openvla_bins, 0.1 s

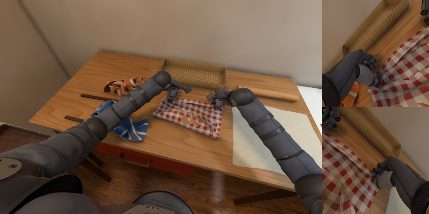R 276 -3 707, -1 58 81, 7 -81 58, 0, tips 17 47 121, 22 58 126, 4 54 124, -12 51 121, -27 53 109. L 65 -56 747, 0 61 79, -43 72 -55, 28, tips 15 -25 124, 21 -67 125, 4 -69 125, -13 -67 122, -27 -69 109. Base. Head 15 52. Camera 1409, 0 -62 -79

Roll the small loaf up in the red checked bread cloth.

128 128 128 128 128 128 0 128 128 128 128 128 128 128 128 128 128 128 128 128 128 128 128 128 128 128 128 128 55 128 130 129 128 126 129 128 130 129 128 125 128 128 125 128 128 128 128 128 128
